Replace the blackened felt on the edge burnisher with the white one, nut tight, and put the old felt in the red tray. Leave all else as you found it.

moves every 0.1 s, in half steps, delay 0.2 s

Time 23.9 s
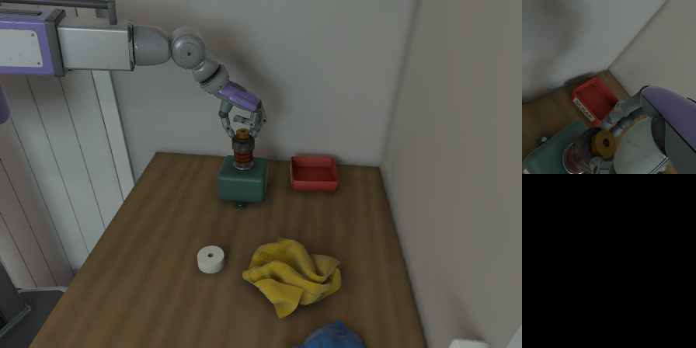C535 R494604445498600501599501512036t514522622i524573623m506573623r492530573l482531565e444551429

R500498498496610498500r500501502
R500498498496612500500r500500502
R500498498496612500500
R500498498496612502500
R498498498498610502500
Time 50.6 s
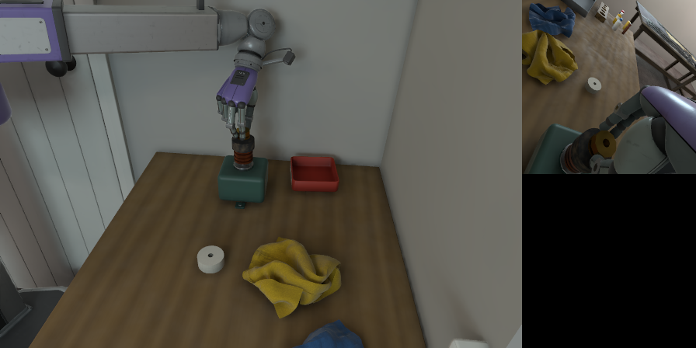C535 R494603445499600500463500407028t515525622i524568623m506568623r492531578l482532570e478551462

R498500498500408500500t500508497i499495499m500498498r500499498l501500499
R498500500500396498500t500514496i499494499m500495498r500499496l501499496
R498498500500390498500t500515496i499493499l502499496
R498498498500388498500i499492498m500494498r500499496l502499496
R498498498502388498500r500499496l502500496
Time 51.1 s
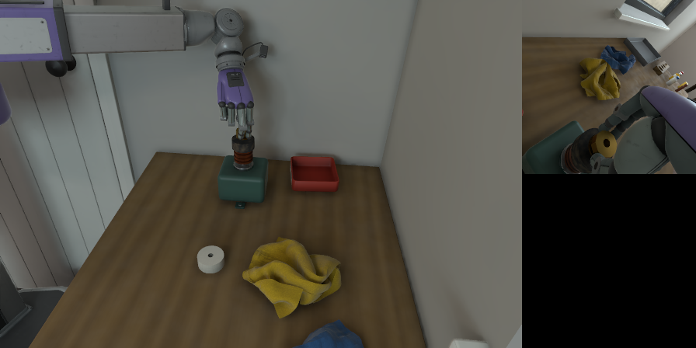C535 R494603445499600500533500406025t516526622i524566623m506567623r492531576l482531568e461551460

R498498498502388500500r500499496l501499496
R498498498502388500500r500499496l501499496
R498498498502390498500r500499496l500500497
R498498498502390498500r500499496
R498498498502390498500r500499496l500500498
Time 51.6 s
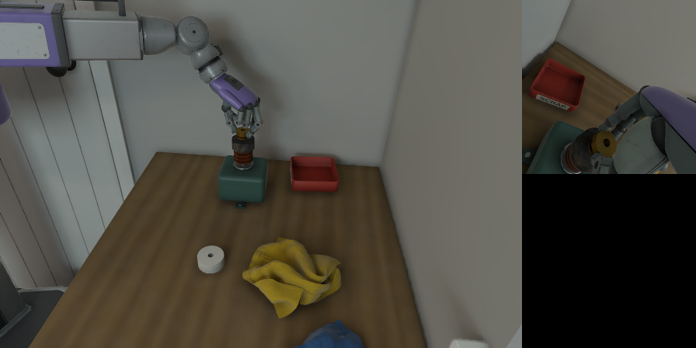C535 R494603445498600499596501474025t515527622i524566623m506566622r492529571l484530561e443550443

R498498498504390500500r500499496l500500498
R498498498504390500500
R500498498504390500500
R500498498502388500500r500500497l500501499
R498498498502388502500
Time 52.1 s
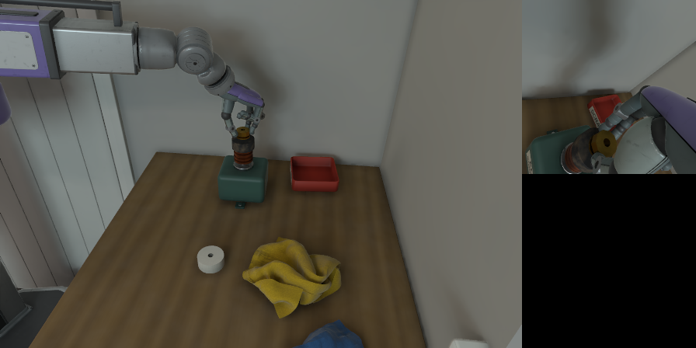C535 R494603445500600499577501563025t515527622i524567623m506567622r492528566l483530558e448550422

R498498500502388502500
R500496498502388502500
R500496500502390502500
R500498500500390504500t501513496r500501498
R498498498500388504500
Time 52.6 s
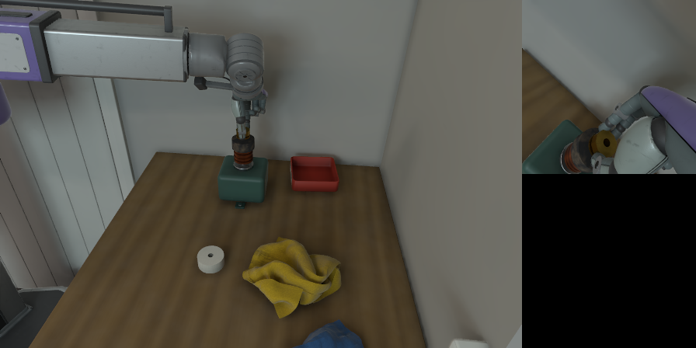C535 R494603445501600499492501600024t515527622i524567623m506567622r492528564l483531556e471551415

R498496498500388502500
R498494498500412502500
R498492500500454504500
hold
R498492498
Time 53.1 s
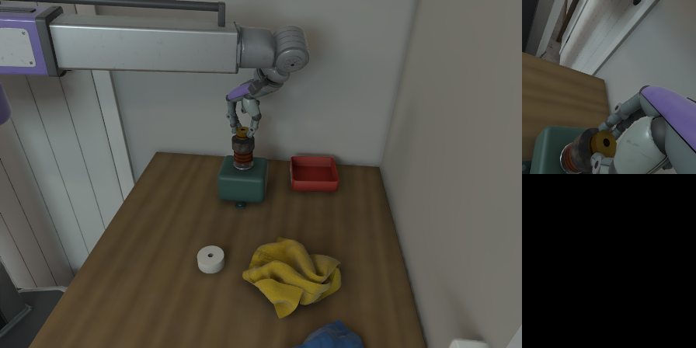C535 R494603445501600500419501559025t515527622i524567623m506566622r492529563l483531556e492551426

hold
hold
R498496500500508500500t501510497i499493499m500495499
R498498500500518500500t500503500i500498500m500498500r500500499
R498498498500538498500t500499500i500501500m500501500r500499500
R498498498500560498500r499500500
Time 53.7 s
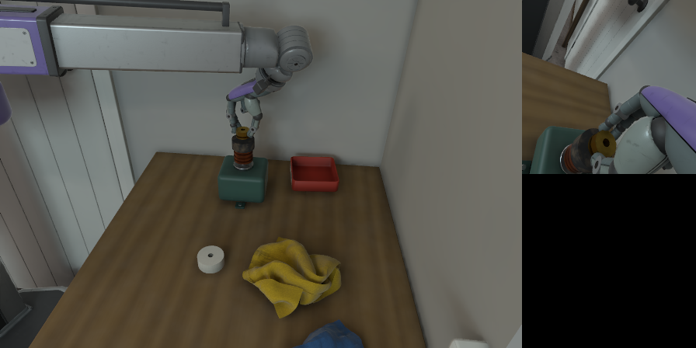C535 R494603445499600500419499559025t515527622i524567623m506567623r492529563l483531556e494551427

R498498498500584500500i500501500r500501500
R496498500500600500500t500499500i500501500m500501500r500501500
R496498498500608500500t500497500i500503500m500503500
R498498498500612498500i500504500m500504500r500500499
R498498498500612498500r500500502l500500502
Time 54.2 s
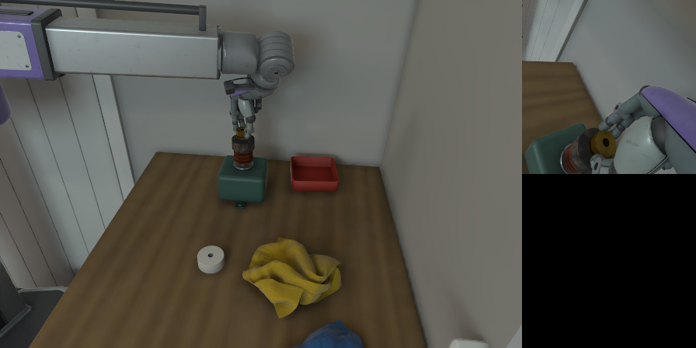C535 R494603445499600499463500593029t515525622i524569623m506569623r493529564l483531556e483551418

R496498498500610498500r499499505l500500505
R496498500500610498500r499501510l500500506
R498498500500612496500l500501509
R498498498500612496500l500500504
R496498500500610498500r500502505l500501506
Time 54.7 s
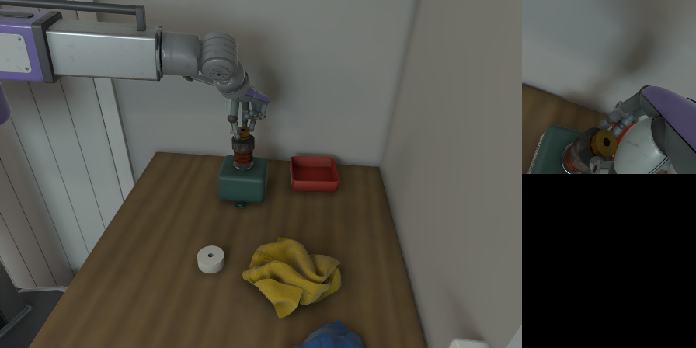C535 R494603445498600500555501583035t515523622i524573623m506573623r492529569l483531561e457550417

R496498500498610498500r500501503l500501502
R498498500498610498500r500501503l500501505
R500496500498610498500
R500496500496610498500
R500498500496612498500
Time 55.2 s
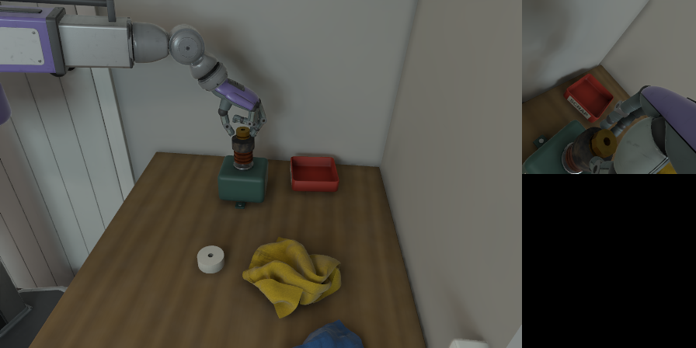C535 R493603445498600501600502502035t515522622i524573623m506573623r492531577l482532568e442550433

R500498498496612498500
R500498498498612500500
R500496500498612502500
R500496500498610502500
R498496500496610502500
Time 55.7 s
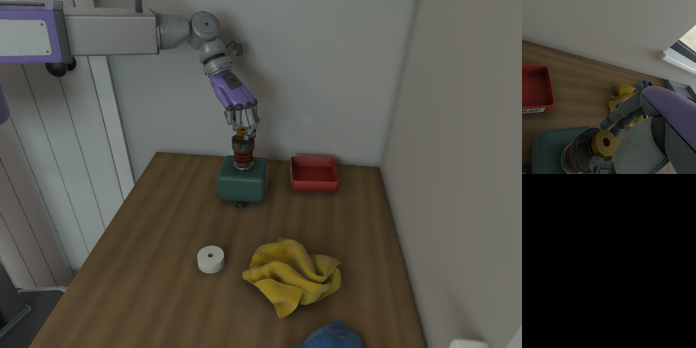C535 R494603445500600501559501419035t515522622i524573623m506573623r492531579l482532570e451551454

R498498498498612502500
R500498498498604502500
R500496498498568502500
R498496498498528504500
hold
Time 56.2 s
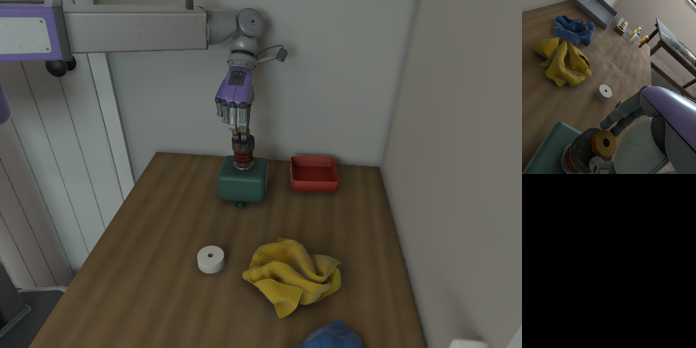C535 R494603445501600501469501405035t515522622i524573623m506573623r492531579l482532570e475551462

R498498500
R500498500500500500500
hold
R498498498500496500500t500503500i499495500m500496500
R498498498500488500500t500507500i499493500m500493500
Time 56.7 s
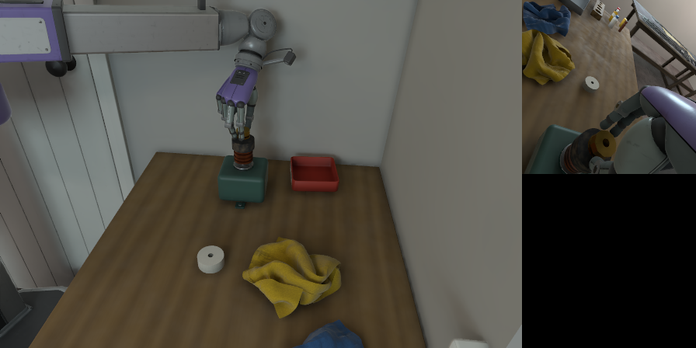C535 R494603445500600500458500409035t515522622i524573623m506573623r492531579l482532570e479551462

R498498500500472500500t500510500i500493500m500495500
R498498500502452500500t500504500i500493500m500495500
R498498498502428498500t500502499i500496499m500497499r500500499
R498498498500406498500t500507497i499493498m500494497r500499496l500500498
R498498500500394498500t501513495i499493498m500493497l501499496
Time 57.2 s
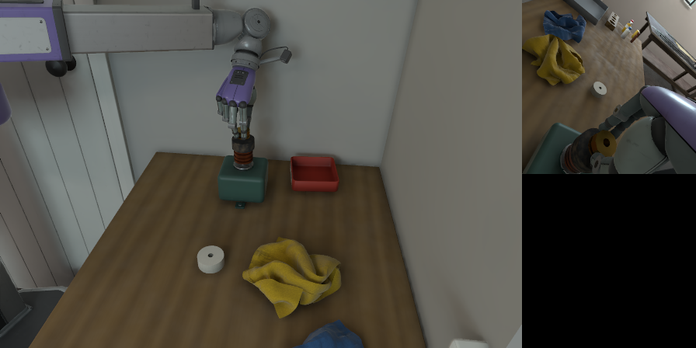C535 R494603445499600500475500403026t515527623i524568624m506569624r492531579l482532570e474551463

R498498500500390498500t501514496r500499496
R498498498500388498500i499492499m500493498r500499496l502499496
R498496498500388498500t500513496r500499496l501500496
R498498498502388498500r500499496l501500496
R498498498502388498500r500499496l501499496
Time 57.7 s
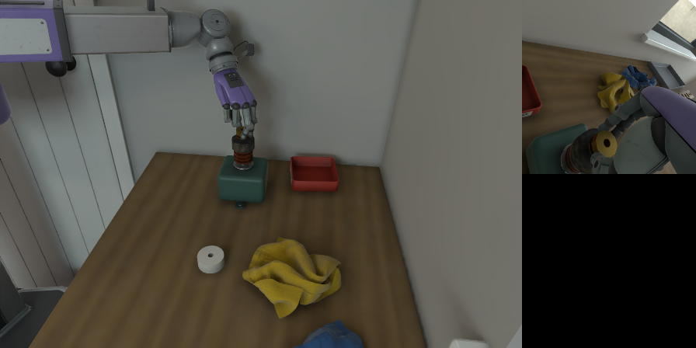C535 R494603445499600500558500419024t516527622i524566623m506567623r492530574l483531566e452551455

R496498498502388498500r500499496l501500496
R496498498502390498500r500499496
R498498498502390500500r500499496l500500498
R498498498502390500500r500499496l500500498
R498498498502390500500
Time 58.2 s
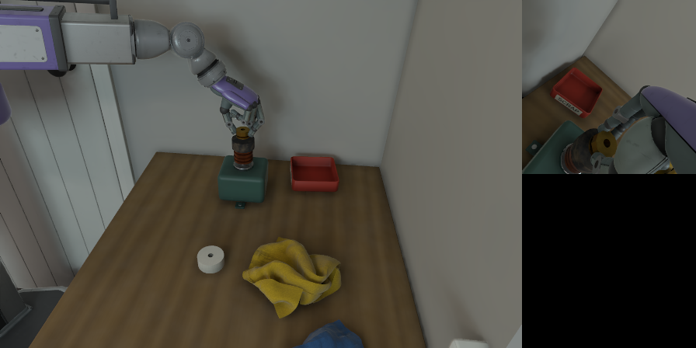C535 R494603445499600499600501502024t516527622i524565623m506567623r492529569l484531559e442550434

R498498498502390500500
R500498498502388500500r500501498
R500496498504386502500
R500496498502388502500
R500498496502388502500r499501498
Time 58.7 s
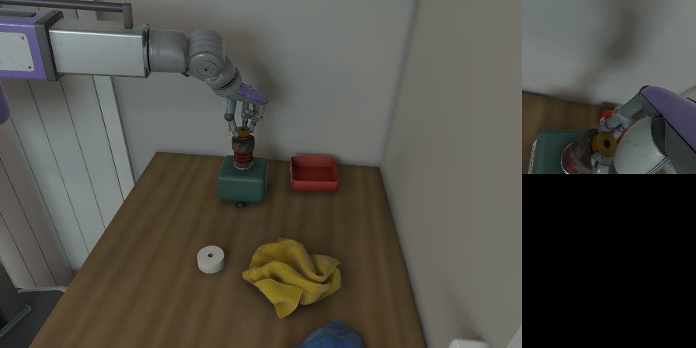C535 R494603445500600498556501583024t516527622i524565623m506567623r492528565l484531557e456550417

R500498498502388502500
R500496498500388502500
R500496498500388502500
R500498498500388502500
R500496498500412502500
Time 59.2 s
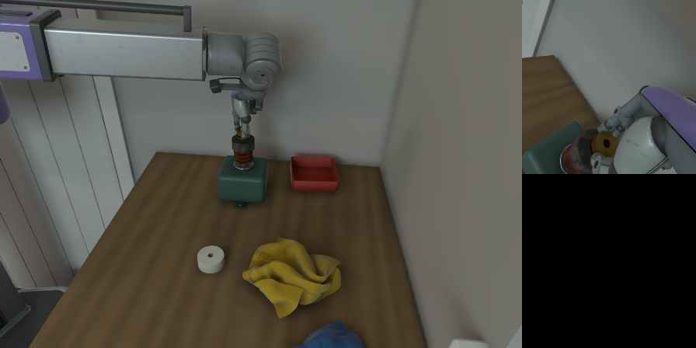C535 R493603445501600500465501593024t516527622i524565623m506567623r492529565l483531556e481551417

R500492500500454502500
R500492500
R500492498
hold
hold
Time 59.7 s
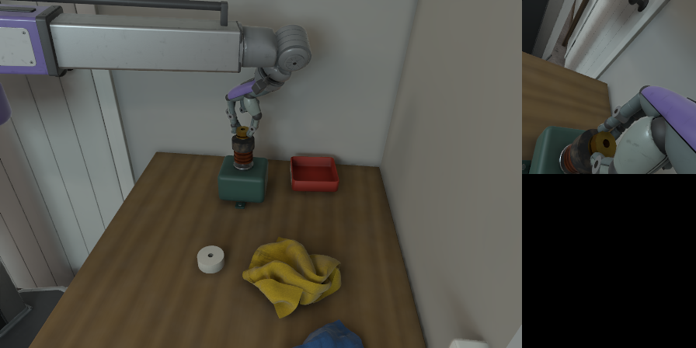C535 R494603445500600501418500558024t516527622i524565623m506567623r492529565l483531556e493551427

R500496500500506500500t499507498i499496499m500497499r500500499
R500498500500518500500t500499500i500499500m500499500r500500501
R500498500500540500500i499500500m500501500r499500500
R498498500500560500500t500499500i499500500r500500499
R498498498500582500500t500499500i500501500m500501500r500500499
R498498498500600500500t500499500i500501500m500501500
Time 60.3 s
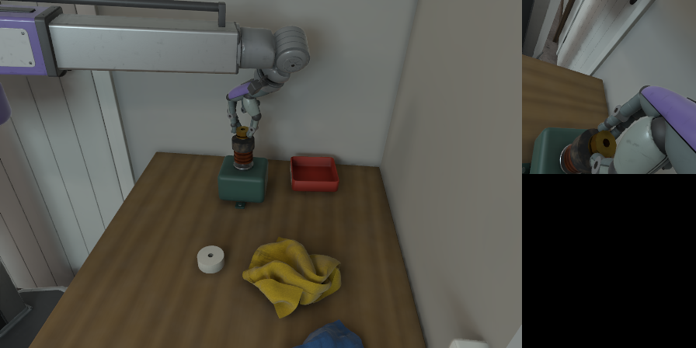C535 R494603445500600500427500568027t516526622i525567623m506568623r492529565l483531557e492551425

R498498498500608500500t500495500i500506500m500505500r500501500l500500501
R498498498500610498500t499495500i500511499r500500504l500500506
R498496498500610498500t499497500i499507499m500503500r500499506l500499507
R496496498500612498500t499500500i499501499r499501509l499501509
R496498500500612498500l500501505
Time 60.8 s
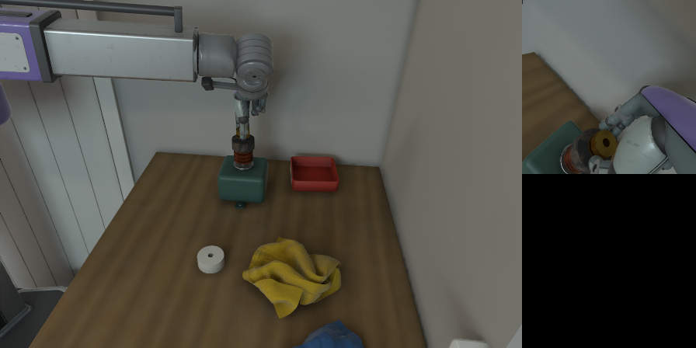C535 R494603445499600499501501600036t516522622i524573624m506572623r492529567l483531558e473551415

R496498500500610498500i500497500r499502505l500501503
R498498498500608498500l500501502
R498498500500610498500r500501502l500501502
R496498500498610498500l500501504
R496498500496610498500
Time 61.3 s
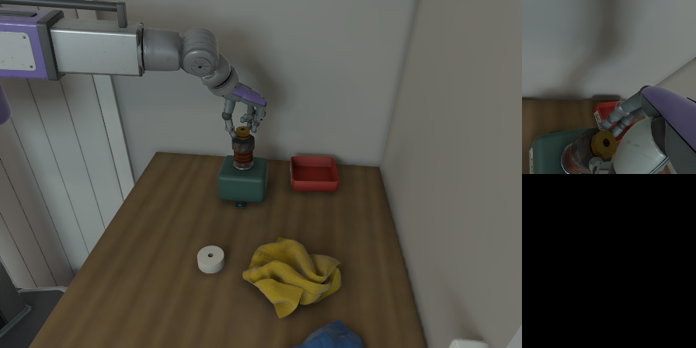C535 R494603445498600500583501556036t515522622i524573623m506573623r491530577l482531566e449550421

R498498500496610498500
R500496500496610498500
R500496498496610498500
R500498498496610500500
R500498498498612500500
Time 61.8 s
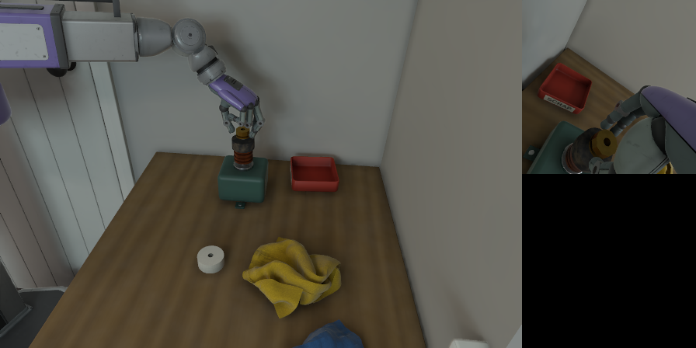C535 R493603445499600501594501465036t515522622i524573623m506573623r491531578l482532570e443550442

R500498500498612500500
R500496498498612502500
R498496500498610504500
R498496498498612504500
R498498500498604504500
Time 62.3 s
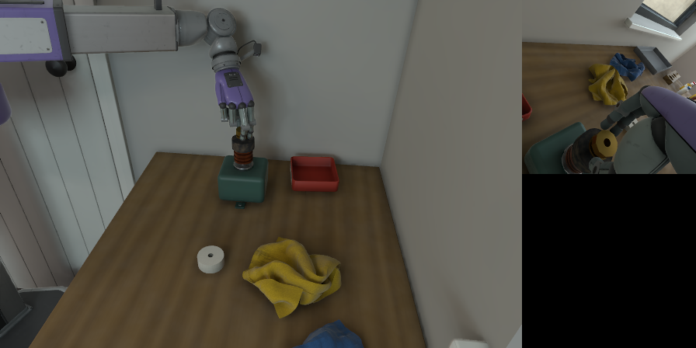C535 R494603445501600501525501403036t515522622i524573623m506573623r491531578l482532570e459550460

R500496498498568504500
hold
hold
hold
R498498500
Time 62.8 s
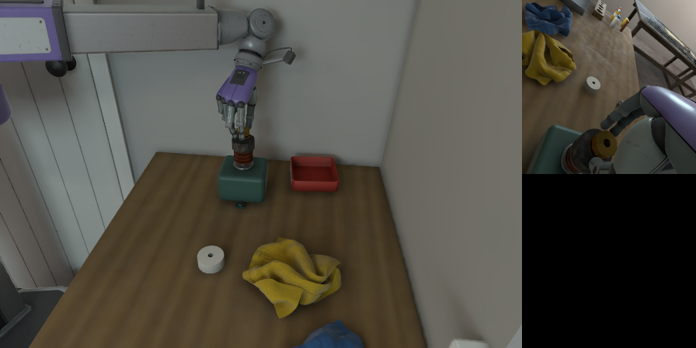C535 R494603445501600500458501409036t515522622i524573623m506573623r491531578l482532570e478550462

hold
hold
R496498500
hold
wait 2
R500498498500494500500t500501500i500499500m500497499
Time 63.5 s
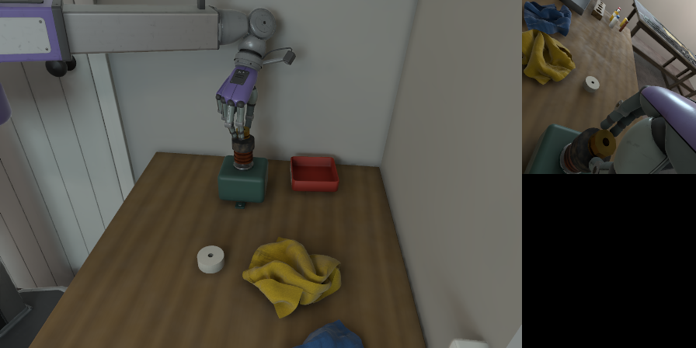C535 R494603445500600500458500409036t515522622i524573623m506573623r491531578l482532570e478551462

R500498498500482500500t500505500i500496500m500494499
R498498498500462498500t500508500i500492500
R498498498500440498500t500510500i500491500m500496500
R498498498500416500500t500504500i500495500m500502500
R498498500500400500500t500503499i500499500m500499500
R498498500500392498500t500508497i499498499m500496499r500499497l500500499
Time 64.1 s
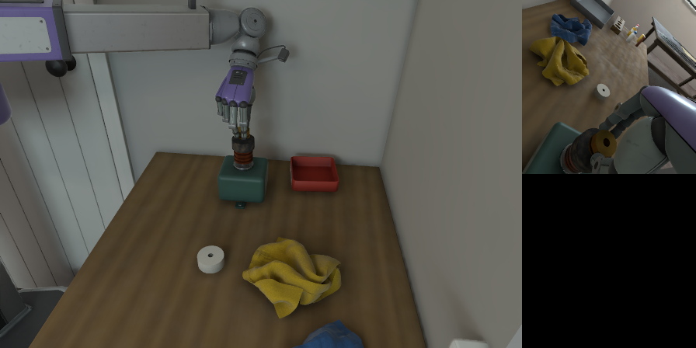C535 R494603445500600500481500402026t515527622i524567623m506568623r491531578l482532570e472551463

R498498498500390498500t500513495i499494498m500493498r500499496l501499496
R498498496500390498500t500512496r500499496
R498498496500388498500t500513496i499492499m500493498r500499496l502500496
R498496498502390498500i499493499r500499496l501500496
R498496498502390498500r500499496l501500496
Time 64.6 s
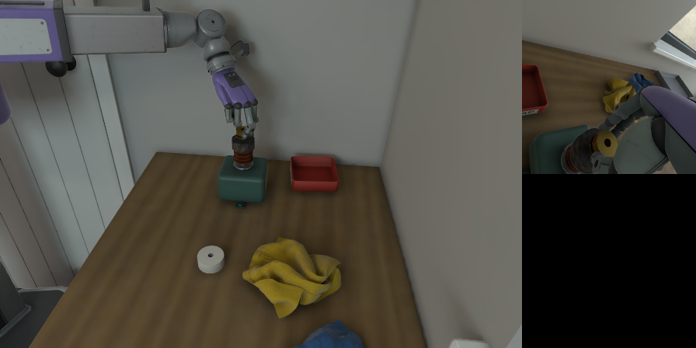C535 R494603445499600500566500425024t516528622i524566623m506568622r491530575l483531566e450550453

R498498498502390500500r500499496l501499496
R498498496502388500500r500499496l501500496
R498498496502390498500r500499496l500500497
R500496496504390498500r500499496l500500498
R500496498504390500500t499513496r500500496l500500498
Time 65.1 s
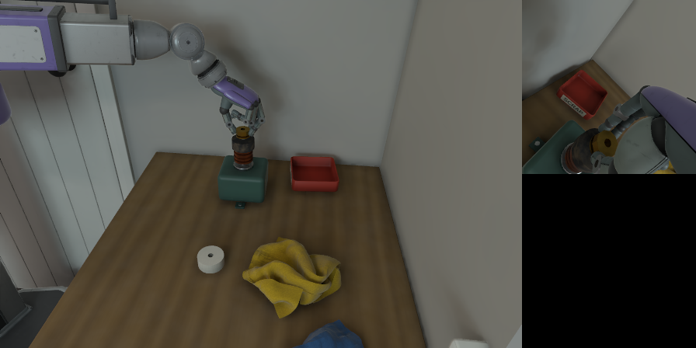C535 R493603445499600499599501511024t516528622i524566623m506567623r492529570l484531560e443550432

R500498498502388500500
R500498498502388500500
R502496498502388502500r500500497
R502496498502388502500
R502496500502388502500
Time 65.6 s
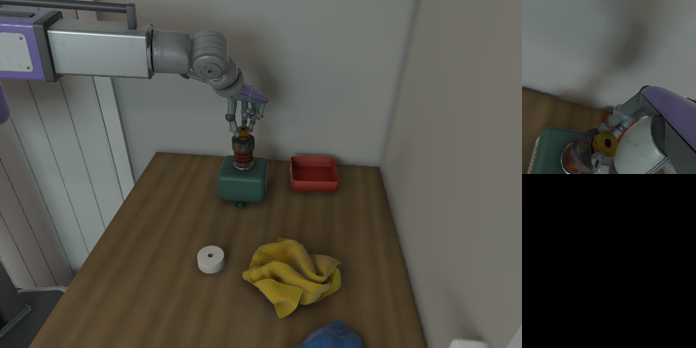C535 R493603445501600499548501588024t515528622i524566623m506568623r492528566l483531556e458550416

R500496500502390502500
R500496500500390502500
R500496500500388502500
R502496500500394504500
R500494502500432504500
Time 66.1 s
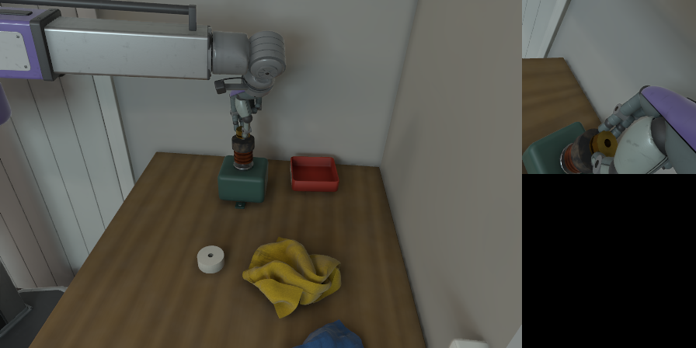C535 R493603445502600500456501590024t515528622i524566623m506567623r492528565l483531556e483550419

R500490502498472502500
hold
hold
hold
R498488500
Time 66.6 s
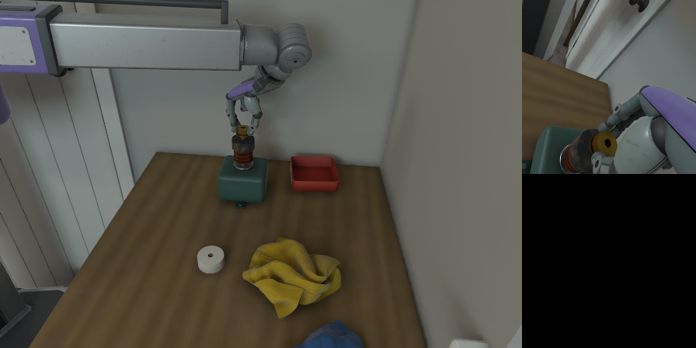C535 R494602445500600500418501557024t515528622i524566623m506568623r492528565l483531556e494550428

R498478500
R498472500
R496470496502506500500
R489468483500530500500
R482470469500556500500
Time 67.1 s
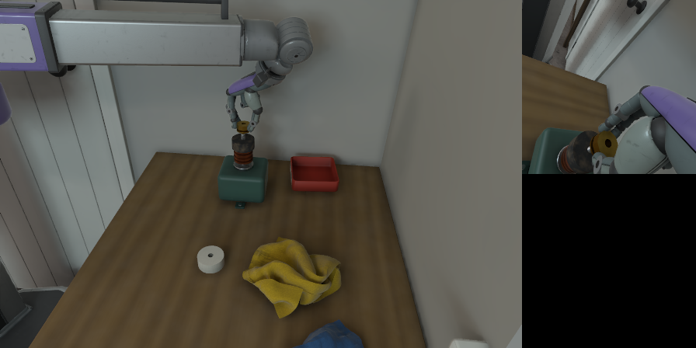C535 R494599445500600499418500557024t514528621i524566623m506568623r492528565l483531556e494547428

R475490458500570500500
R471512452500574500500
R471526450500574500500
R471532452502574500500t502513497r500501498
R471536456502574500500
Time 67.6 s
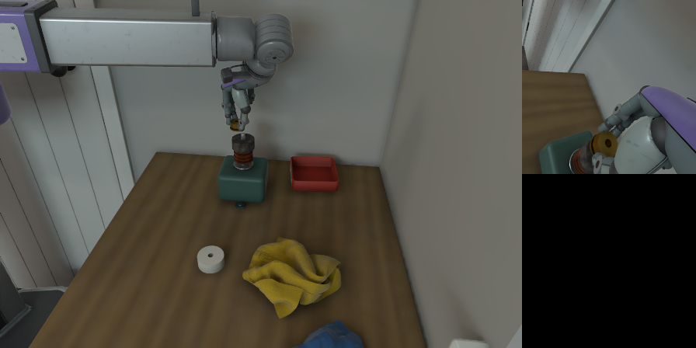C535 R490596438500600499451501587024t514528621i524566623m506568623r492528565l483531556e481545413

R471538458500576500500
R473540458498576500500
R475542462500574498500
R477546463500572498500
R478548467500574498500
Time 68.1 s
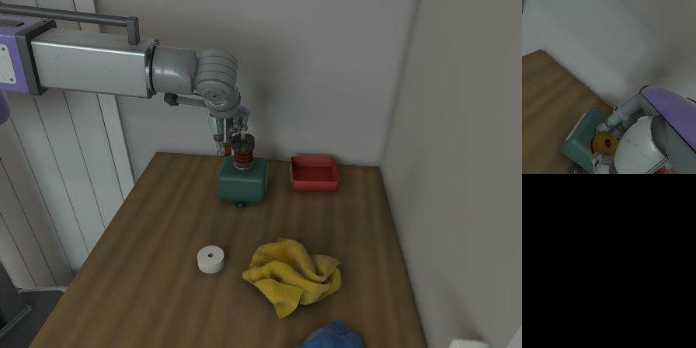C535 R483606427499600500515500599024t515528622i524566623m506568623r492529564l483531556e458553399

R480552469498574498500
R482554473498574498500
R485558479498574500500
R489558485498574500500
R491560489498574498500
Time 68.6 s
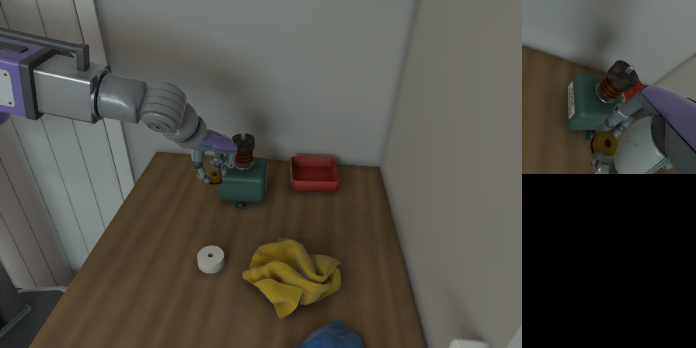C535 R478619419499600501572500569024t515528622i524566623m506568623r492529564l483531556e436563397

R493560492498574498500
R494562496498574500500
R498560498498570500500
R500546500496546498500
R500530500
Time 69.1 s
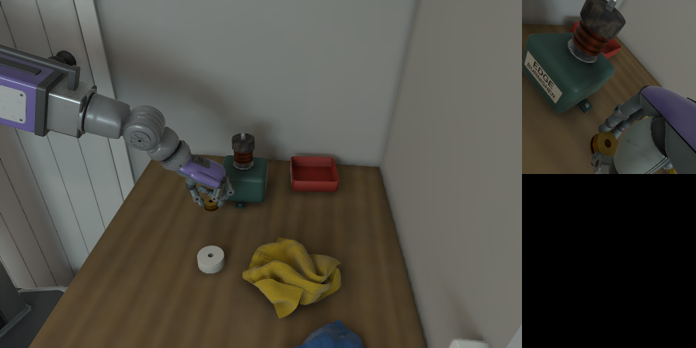C535 R476634416499600501599501511024t515528622i524566623m506568623r492529564l483531556e426575407

R500514500
hold
R498500500
Rt502514496i499494499
hold
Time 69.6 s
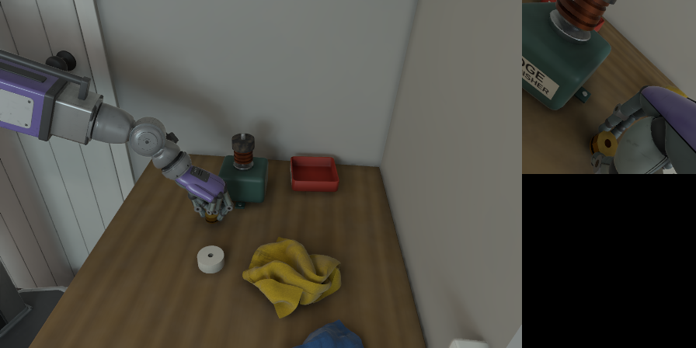C535 R476642416500600500600500491024t515528622i524566623m506568623r492529564l483531556e425581412

R500500498
R500506498
R500510498
R498510498
R498510498
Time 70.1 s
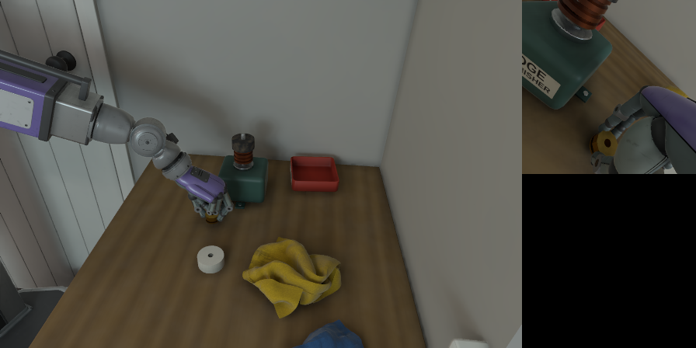C535 R476642416500600500600500491024t516528622i524566623m506568623r492529564l483531556e425582412

R498498498
hold
R500498500
hold
hold
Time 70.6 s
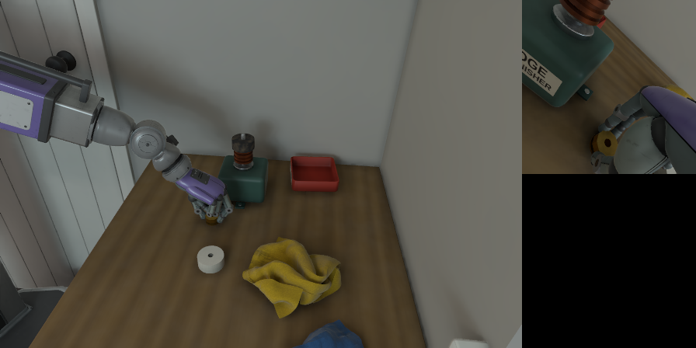C535 R476643416500600499600500491023t516528622i524566623m506568623r492529564l483531556e425583412

hold
R498498498t501508497i499496499m500495498r500500499
R498496498t500502500i500499500m500499500
Rt500499500i500501500m500501500r499500500l499500500
R500494498r499500500l500500499
Rt500500499i500501500m500501500r500500499l501500500
R498492500t500499500i500501500m500501500r501500500l501500500
R498480500t500496500i500504500m500504500
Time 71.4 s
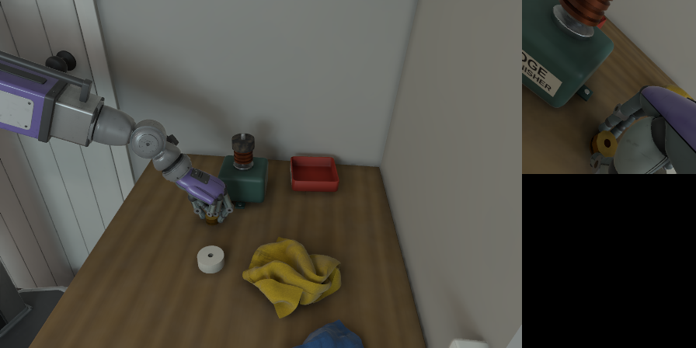C535 R476643416500600500600500491027t516526622i524568623m506569623r492529565l483531556e425582412

R500460500502504500500t500493500i500508500m500507500r500500503l499500504
R504434502510524497500t500491500i500510500m500509500r499499506l500499507
R509410507518546497500t500490500i500511500m500510500r499502509l499500507
R515402517528560492500t500489500i500511500m500511500r499502507l500501510
R522402529533562488500t500489500i500511500m500511500r500501504
